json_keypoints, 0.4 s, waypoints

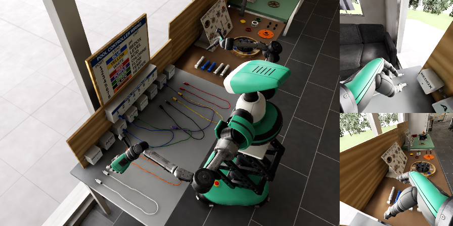R 494 -399 264, 70 1 -71, 1 -100 0, 96, tips 15 -12 123, 21 106 124, 4 106 125, -13 107 122, -28 104 102. L 562 633 147, 65 -1 -76, 1 -100 2, 13, tips 15 -27 124, 16 -66 125, 6 -44 74, -10 -40 66, -21 -39 59. Base. Camera -14 975 1353, 32 -52 -79, -85 -53 0
{"right": {"points": [409.9, -399.7, 348.8, 494.1, -341.0, 263.8, 494.7, -457.0, 263.4], "thumb": [15.0, -12.1, 123.0], "index": [21.1, 105.7, 124.2], "middle": [4.0, 106.4, 125.3], "ring": [-12.5, 106.8, 121.6], "little": [-28.2, 104.4, 102.2]}, "left": {"points": [484.0, 633.5, 238.9, 561.7, 616.2, 147.6, 561.4, 649.1, 147.0], "thumb": [14.6, -27.0, 123.9], "index": [15.5, -66.3, 125.4], "middle": [6.2, -43.6, 74.4], "ring": [-9.8, -40.2, 66.3], "little": [-21.5, -38.9, 59.4]}, "base": [0.0, 0.0, 0.000]}

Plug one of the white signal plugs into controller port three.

{"right": {"points": [410.1, -400.1, 348.7, 494.3, -341.4, 263.7, 494.9, -457.4, 263.3], "thumb": [14.9, -12.0, 123.1], "index": [21.1, 105.6, 124.3], "middle": [3.9, 106.3, 125.3], "ring": [-12.6, 106.7, 121.6], "little": [-28.2, 104.3, 102.2]}, "left": {"points": [510.5, 640.1, 141.8, 588.5, 624.0, 50.6, 587.8, 656.7, 50.1], "thumb": [14.5, -27.1, 123.9], "index": [15.4, -66.0, 125.4], "middle": [6.2, -43.1, 74.1], "ring": [-9.8, -39.7, 65.9], "little": [-21.3, -38.9, 59.4]}}
